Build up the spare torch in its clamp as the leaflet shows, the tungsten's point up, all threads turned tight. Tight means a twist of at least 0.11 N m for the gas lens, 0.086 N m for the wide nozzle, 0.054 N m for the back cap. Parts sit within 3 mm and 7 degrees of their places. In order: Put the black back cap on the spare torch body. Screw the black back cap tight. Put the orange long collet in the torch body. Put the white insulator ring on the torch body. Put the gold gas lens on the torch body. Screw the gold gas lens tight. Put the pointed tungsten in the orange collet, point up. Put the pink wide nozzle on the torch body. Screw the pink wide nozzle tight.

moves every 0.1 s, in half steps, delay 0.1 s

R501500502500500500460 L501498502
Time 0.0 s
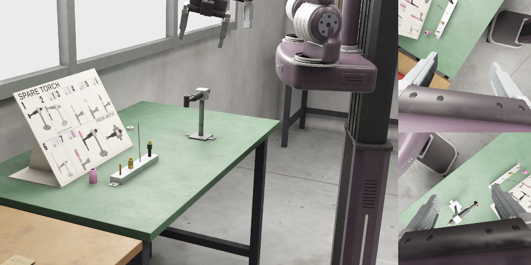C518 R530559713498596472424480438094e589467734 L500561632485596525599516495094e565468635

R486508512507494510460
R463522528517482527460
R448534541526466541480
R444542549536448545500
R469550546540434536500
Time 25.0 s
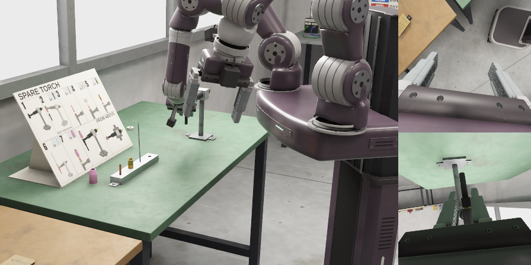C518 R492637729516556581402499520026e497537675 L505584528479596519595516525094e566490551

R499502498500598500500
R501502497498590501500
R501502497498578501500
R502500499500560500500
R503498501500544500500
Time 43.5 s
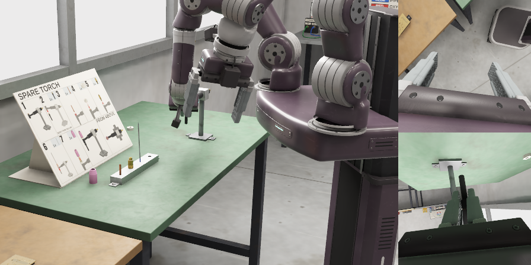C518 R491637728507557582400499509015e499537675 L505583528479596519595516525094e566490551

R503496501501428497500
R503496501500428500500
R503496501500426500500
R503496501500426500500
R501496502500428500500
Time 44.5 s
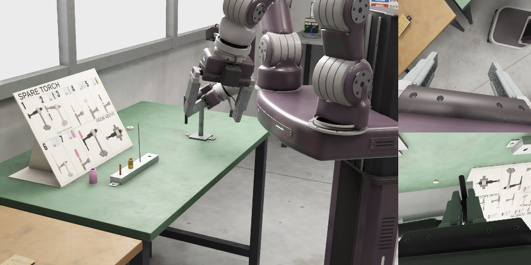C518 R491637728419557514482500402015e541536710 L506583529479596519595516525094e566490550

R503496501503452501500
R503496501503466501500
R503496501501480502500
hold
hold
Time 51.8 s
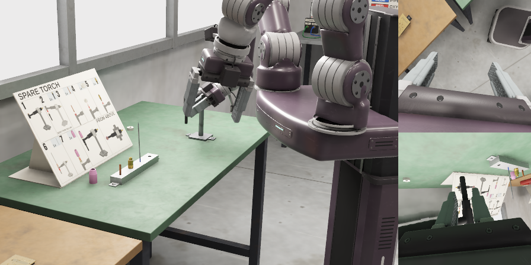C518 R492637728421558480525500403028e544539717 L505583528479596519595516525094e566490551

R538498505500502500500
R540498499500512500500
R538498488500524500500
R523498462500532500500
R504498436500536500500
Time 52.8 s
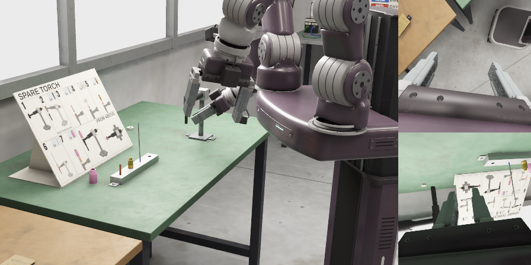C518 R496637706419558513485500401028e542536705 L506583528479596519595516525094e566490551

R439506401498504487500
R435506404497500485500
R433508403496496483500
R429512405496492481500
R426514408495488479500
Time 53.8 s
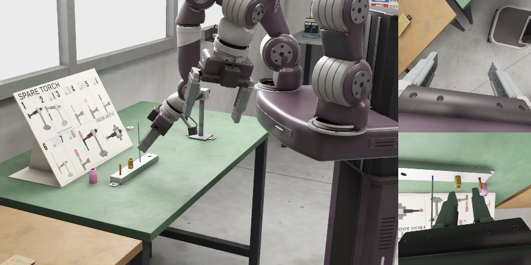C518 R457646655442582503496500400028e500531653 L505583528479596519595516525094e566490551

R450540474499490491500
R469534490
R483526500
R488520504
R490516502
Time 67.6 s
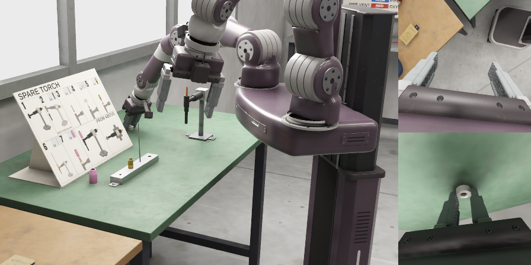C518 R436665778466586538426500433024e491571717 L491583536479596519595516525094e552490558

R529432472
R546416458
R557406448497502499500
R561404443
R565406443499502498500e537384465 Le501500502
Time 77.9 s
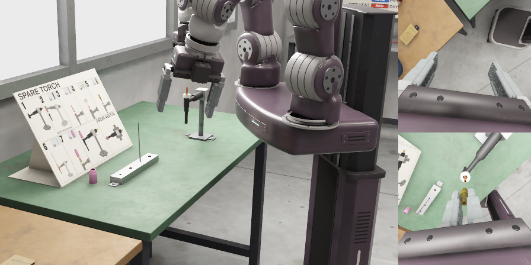C518 R491601727500600499591501541015e523497685 L492583536479596519595516525094e552489558

R502512503
R502506499
hold
hold
hold
R502504499500498500500
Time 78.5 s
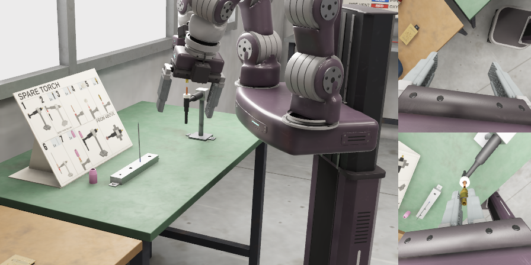C518 R491604728499600500592500540015e522499687 L492583535479596519595516525094e552489558

R502510499
R502514499
R502514499
R502512499
R502510499
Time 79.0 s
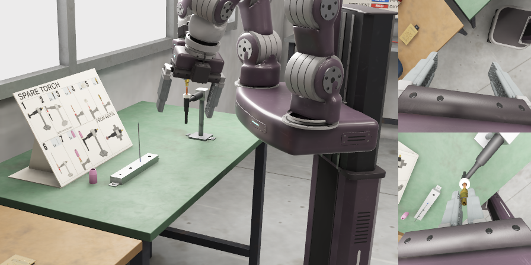C518 R491607728499600500591500541015e521500689 L492583535479596519595516525094e552489558

R502506499
hold
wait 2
R502512499
R502526499
R500530500503500501500
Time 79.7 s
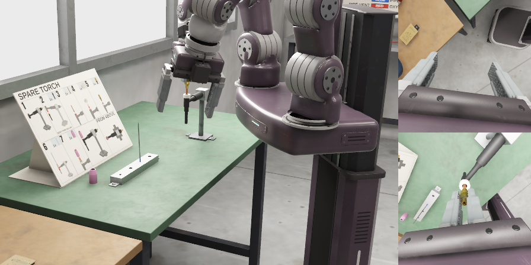C518 R491610728499600500591500541015e520501690 L492583535479596519595516525094e552489558

R500528500
R502520499
R503516498
hold
hold
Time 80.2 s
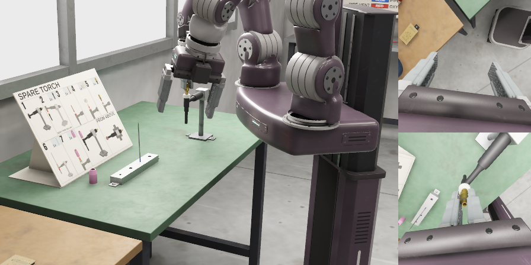C518 R491616728499600502591500541015e517504693 L492584535478596519595516525094e552489558

R500500500
R502498499500500500500
R502496499500508500500
R502496499500546500500
R502498499500586500500
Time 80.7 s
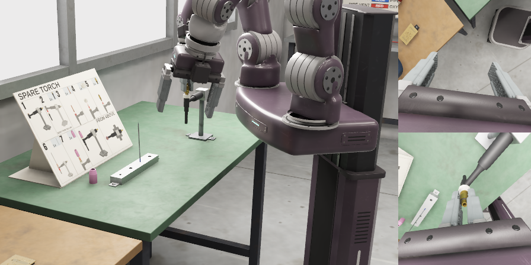C518 R491617728499600501592500539015e517505693 L492583535479596519595516525094e552489558

R502498499500604500500
R502498499500606500500
R502498499500606500500
R502498499500608500500
R502498499500608500500
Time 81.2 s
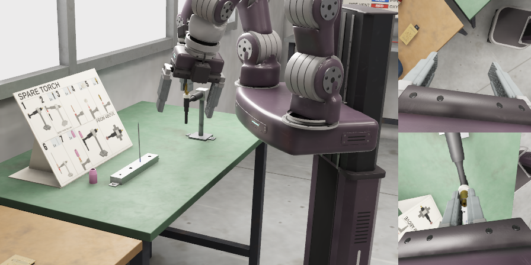C518 R491617728500600501585501448015e517505693 L492583535479596519595516525094e552489558

R503498501500608500500
R503500501499606498500
R503500498499606498500
R503498498500608500500
R503498498500608500500
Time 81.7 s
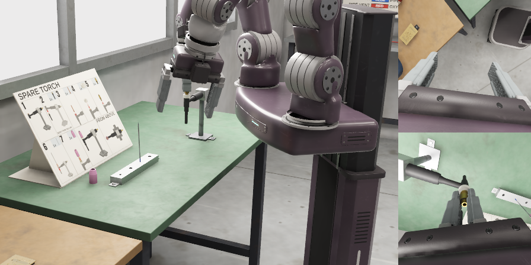C518 R491617728501600500499500400015e517505694 L491583535479596519595516525094e552489558

R503498498500608500500
R503498498500608500500
R503498498499608498500
R503498498499608498500
R502498496500608500500
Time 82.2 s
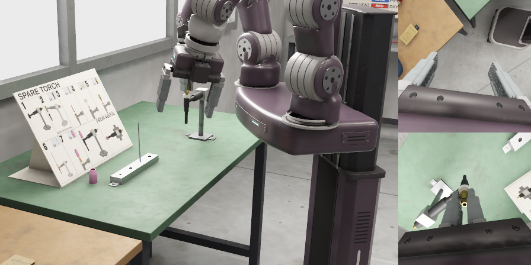C518 R491617728500600500413500451015e517505694 L492583535479596519595516525094e552489558

R502498496500606500500
R502498496500606500500
R502498496500608500500
R501498497500608500500
R501498497500608500500
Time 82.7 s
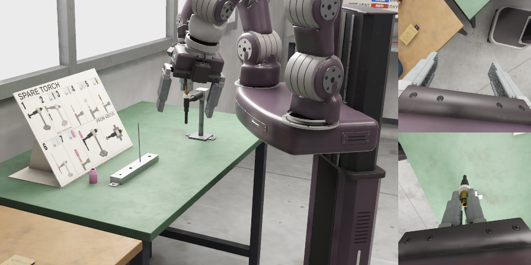C518 R491617728500600500414500551015e517505694 L492583536479596519595516525094e552489558

R501498497501608502500e498494504 Le500502500
R501498497501608502500
R502498499500606500500
R502498499500606500500
R502498499501608502500
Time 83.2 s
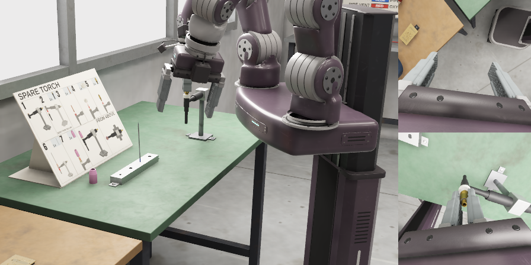C518 R491617728499600500490500599015e517504694 L492583536479596519595516525094e552490558

R502496499501600502500
R500496500500562500500
hold
hold
R502500499500500500500
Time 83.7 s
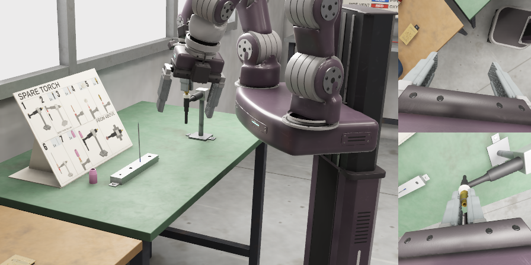C518 R491617728499600501564500577015e517504694 L492583535479596519595516525094e552490558

hold
R502498499
R502498499500498500511
R502498499500484500500
R502498499500462500500
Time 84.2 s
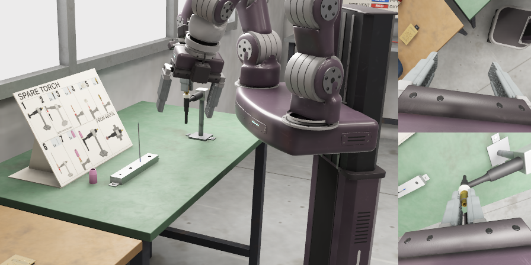C518 R491617728499600501564500577019e517504694 L492583535479596519595516525094e552490558

R502498499500428500500
R502498499500398500500
R502498499501386502500
R502498499501386502500
R502498499502386499500
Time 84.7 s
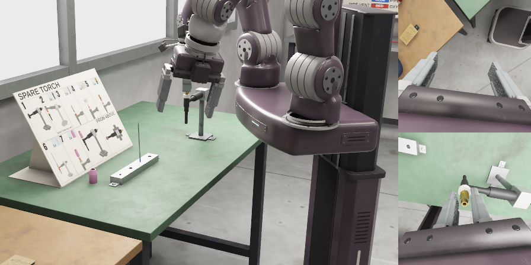C518 R491617728499600501494499600026e517504694 L492583535479596519595516525094e552490558

R502498499502384499500
R502500499500384500500
R502500499500384500500
R502498499500384500500
R502498499500384500500
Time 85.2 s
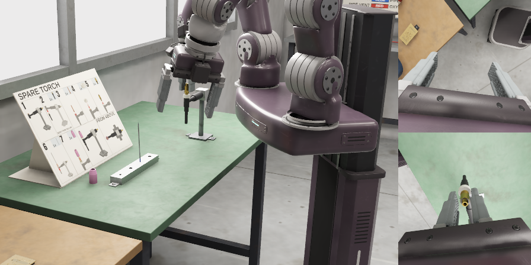C518 R491617728499600501408499539026e517505694 L492583535479596519595516525094e552490558

R502498499502384499500
R500498500502386499500
R500498500500386500500
R502498499500384500500
R502498499502384499500
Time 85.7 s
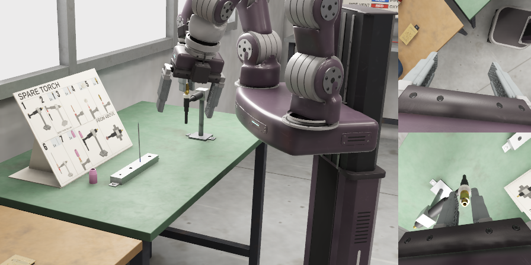C518 R491617728499600500425499434026e517505694 L492583535479596519595516525094e552490558

R502498499502384499500
R502498499500386500500
R502498499500386500500
R500498500500384500500
R500498500500384500500
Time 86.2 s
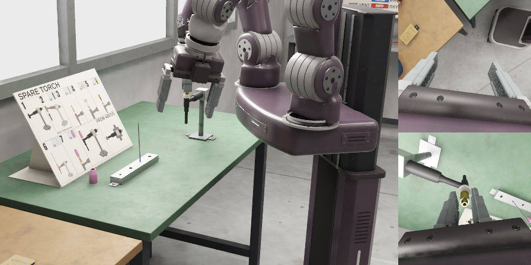C518 R491617728499600500526500403026e517505694 L492583535479596519595516525094e552490558

R502498499502384499500
R502498499502384499500
R502498499500386500500
R502500499498394501500
R502500499500434500500
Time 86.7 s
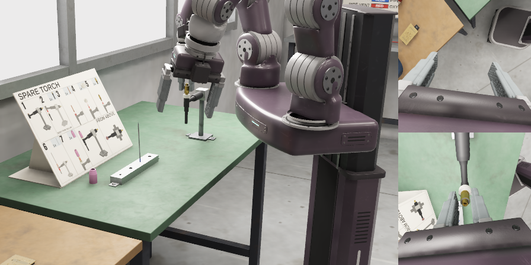C518 R491617728500600500598500481026e517505694 L492583535479596519595516525094e552490558

R502498499501478502500
hold
hold
R502498499500518500484
R502498499500540500500
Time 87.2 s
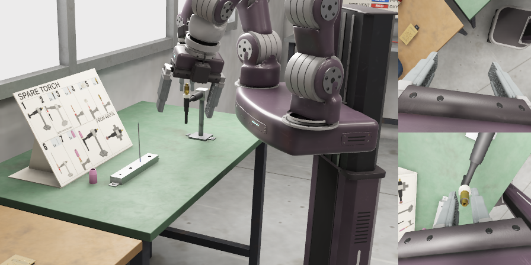C518 R491617728499600500599501511026e517505694 L492583535479596519595516525094e552490558

R502498499500574500500
R502498499500602500500
R502498499500612500500
R502498499500616500500
R502498499500616500500
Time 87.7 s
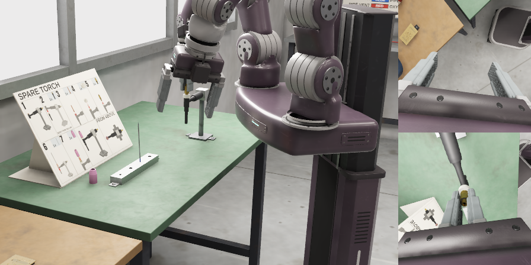C518 R491617728499600501580501440015e517505693 L492583535479596519595516525094e552490558

R502498499500616500500
R502498499500616500500
R502498499500616500500
R502500499500614500500
R502500499500614500500
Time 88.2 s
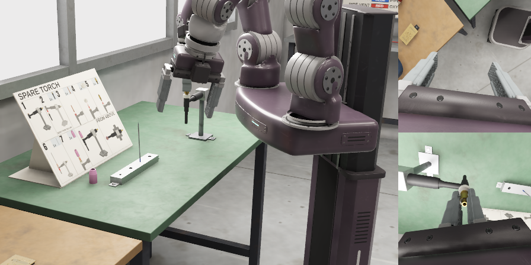C518 R491617728500600501480501402015e517505693 L492583535479596519595516525094e552490558

R502500499500616500500
R502500499500616500500
R502500499500616500500e497496507 Le500502500
R502500499500616500500
R502500499500616500500
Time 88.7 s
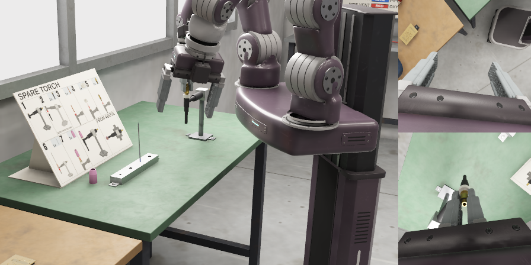C518 R491617728500600501403500474015e517505694 L492583535479596519595516525094e552490558

R502500499500614500500
R502500499500614500500
R502500499500616500500
R502500499500616500500
R502500499500616500500
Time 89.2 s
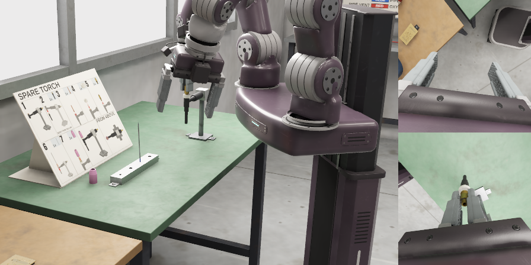C518 R491617728500600500435500576015e517505694 L492583535479596519595516525094e552490558

R502500499500616500500
R502500499500614500500
R502500499500614500500
R502500499500608500500
R502500499500566500500
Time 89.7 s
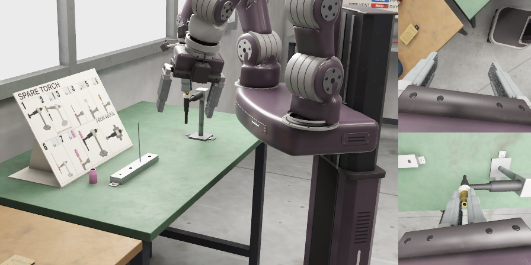C518 R491617728500600500539500592015e517505694 L492583535479596519595516525094e552490558

R502500499500522500500
hold
hold
R502500499500482500511
R502500499500460500500
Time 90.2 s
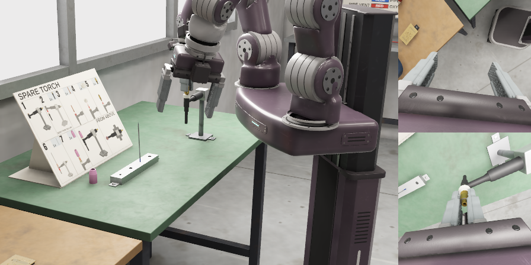C518 R491617728499600500564500577015e517505694 L492583535479596519595516525094e552490558

R500498500500428500500
R500498500500398500500
R502498499500386500500
R502498499501384502500
R502498499501384502500
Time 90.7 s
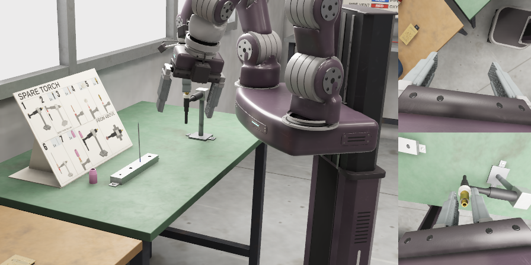C518 R491617728500600500494500600026e517505694 L492583535479596519595516525094e552490558

R503498501500386500500
R502498499500384500500
R502498499500384500500
R502498499500386500500
R502498499500386500500
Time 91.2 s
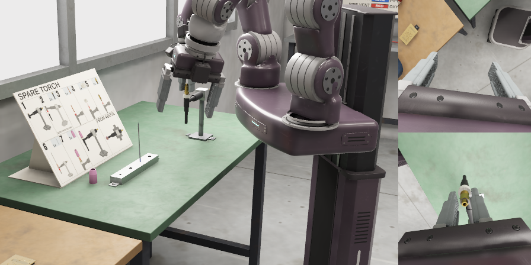C518 R491617728499600501408499538026e517505694 L492583535479596519595516525094e552490558

R502498499500384500500
R500498500500384500500
R500498500500384500500
R502498499500384500500
R502498499500386500500
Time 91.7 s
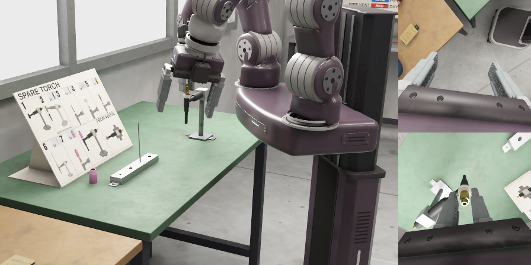C518 R491617728499600500425500434026e517505694 L492583535479596519595516525094e552490558

R502500499500386500500
R502500499500384500500
R502498499502384499500
R502498499500386500500
R502498499500386500500
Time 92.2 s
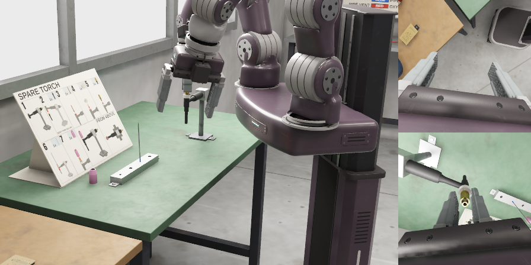C518 R491617728500600500526500404026e517505694 L492583535479596519595516525094e552490558

R502498499501384502500
R502498499501384502500
R502498499500384500500
R502498499500394500500
R502498499500434500500
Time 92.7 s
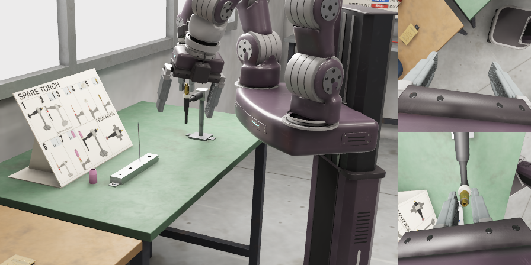C518 R491617728500600500598500481026e517505694 L492583535479596519595516525094e552490558

hold
hold
hold
R502498499500518500484
R502498499500540500500
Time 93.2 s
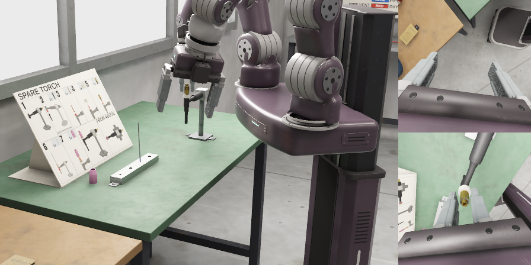C518 R491617728500600500599500510026e517505694 L492583535479596519595516525094e552490558

R500500500500572500500
R502500499500600500500
R502500499501614502500e496496505 Le500502500
R502500499500616500500
R502500499500614500500
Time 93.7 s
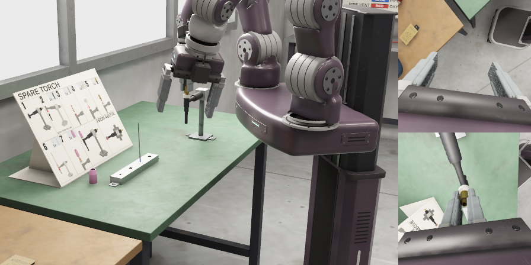C518 R491617728500600500586500449015e517505694 L492583535479596519595516525094e552490558

R502500499500616500500
R502500499500616500500
R502500499500616500500
R500500500500614500500
R500500500500614500500
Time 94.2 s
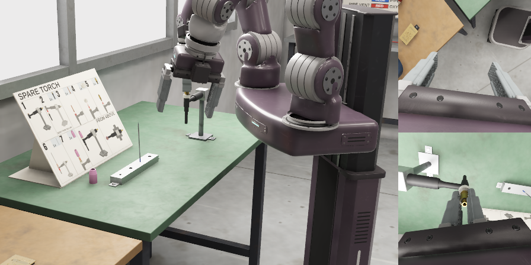C518 R491617728500600501492501400015e517505694 L492583535479596519595516525094e552490558

R500500500500616500500
R500500500500616500500
R500500500500616500500
R501500502500616500500
R501500502501616502500
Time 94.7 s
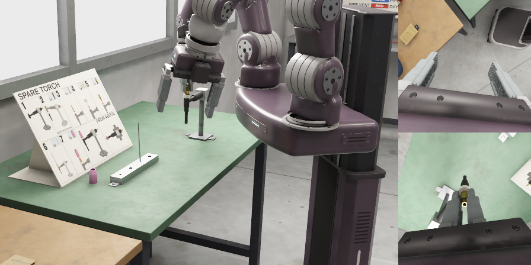C518 R491617728500600500403500474015e516505694 L492583535479596519595516525094e552490558

R501500502501616502500
R501500502500614500500
R503500501500614500500
R503500501500616500500
R503500501500616500500
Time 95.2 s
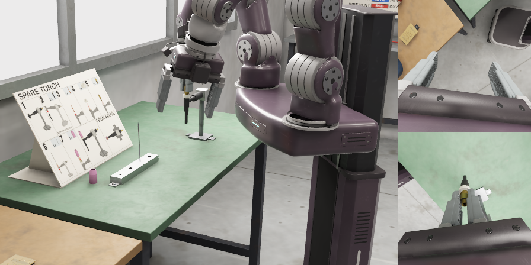C518 R491617728500600500426500568015e517505694 L492583535479596519595516525094e552490558

R503500501502614499500
R503500501502614499500
R502500499500616500500
R502500499500608500500
R502500499500566500500
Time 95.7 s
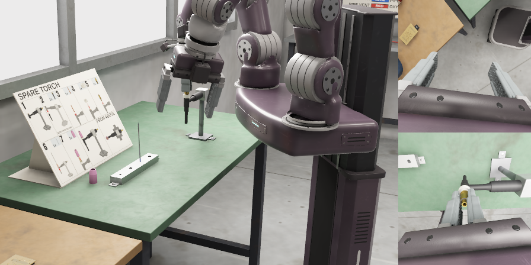C518 R491617728500600500539500592015e517505694 L492583535479596519595516525094e552490558

R502500499500522500500
hold
hold
R502500499500482500511
R502500499500460500500
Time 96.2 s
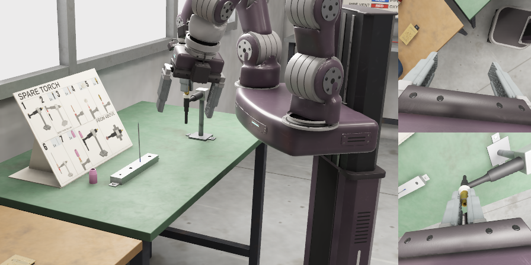C518 R491617728500600500564500577015e517505694 L492583535479596519595516525094e552490558

R502500499500428500500
R503498501500398500500
R502498499500386500500
R500498500500384500500
R500498500500384500500
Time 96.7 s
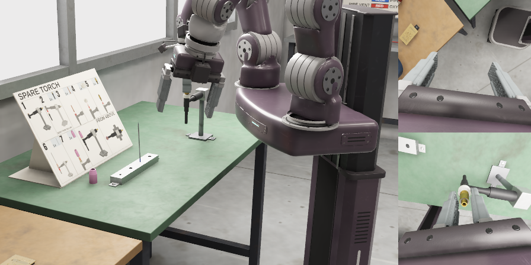C518 R491618728500600500494500600026e517505694 L492583535479596519595516525094e552490558

R502498499498386501500
R502498499498386501500
R502498499501384502500
R502498499501384502500
R502498499500386500500
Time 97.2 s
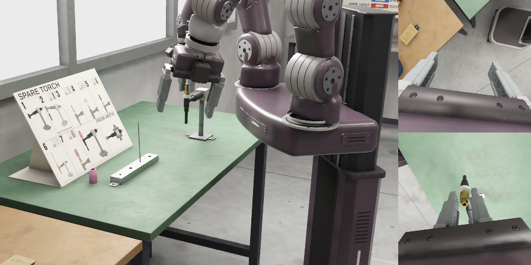C518 R491618728500600501408499538026e517505694 L492583535479596519595516525094e552490558

R502498499500384500500
R502498499500384500500
R502498499500384500500
R500498500500384500500
R500498500500386500500
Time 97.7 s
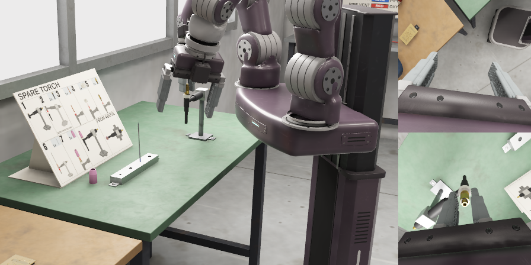C518 R491618728499600500425500434026e517505694 L492583535479596519595516525094e552490558

R502498499500386500500
R502500499500384500500
R502500499500384500500
R502498499501384502500
R502498499501384502500e497494502 Le501500502
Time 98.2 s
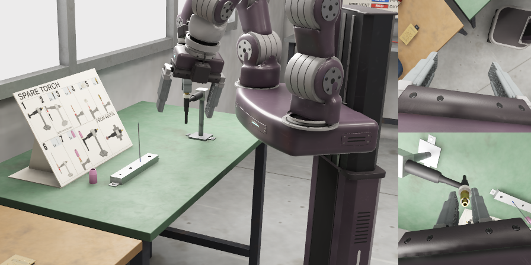C518 R491618728500600500526500404026e517506694 L492583535479596519595516525094e552490558

R502498499503386501500
R502498499502386499500
R502498499500384500500
R502498499500392500500
R502498499500434500500
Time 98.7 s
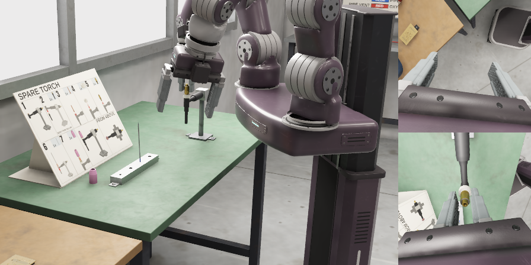C518 R491618728500600500598500481026e516505694 L492583535479596519595516525094e553490558

hold
hold
hold
R502498499500518500484
R502498499500540500500
